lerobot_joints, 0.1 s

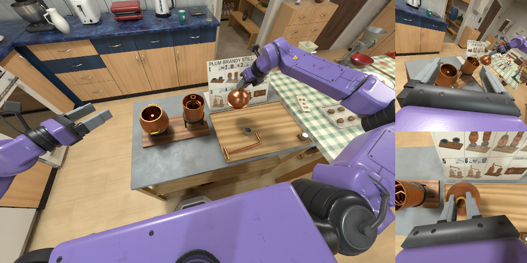R joints 117 70 68 102 67 79 0, 580 -348 1034, 44 7 -90, 18 -98 1, 24. L joints 138 111 49 139 101 33 -20, 463 228 1130, 69 -69 -19, -65 -72 24, 94. Torso joints 747. Base. Camera 118 -16 1449, 52 -12 -84, -23 -97 0
{"right_j1.pos": 116.9, "right_j2.pos": 69.9, "right_j3.pos": 67.9, "right_j4.pos": 102.4, "right_j5.pos": 66.9, "right_j6.pos": 79.0, "right_j7.pos": 0.2, "right_grip.pos": 26, "left_j1.pos": 137.8, "left_j2.pos": 110.8, "left_j3.pos": 49.0, "left_j4.pos": 138.7, "left_j5.pos": 100.9, "left_j6.pos": 32.6, "left_j7.pos": -19.5, "left_grip.pos": 100, "t1.pos": 747.1, "forward.pos": 0.0, "left.pos": 0.0, "turn_left.pos": 0.0}

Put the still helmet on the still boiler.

{"right_j1.pos": 120.0, "right_j2.pos": 63.4, "right_j3.pos": 70.6, "right_j4.pos": 100.9, "right_j5.pos": 72.4, "right_j6.pos": 83.0, "right_j7.pos": -6.4, "right_grip.pos": 0, "left_j1.pos": 137.8, "left_j2.pos": 110.9, "left_j3.pos": 49.0, "left_j4.pos": 138.7, "left_j5.pos": 101.0, "left_j6.pos": 32.7, "left_j7.pos": -19.8, "left_grip.pos": 100, "t1.pos": 747.2, "forward.pos": 0.0, "left.pos": 0.0, "turn_left.pos": 0.0}
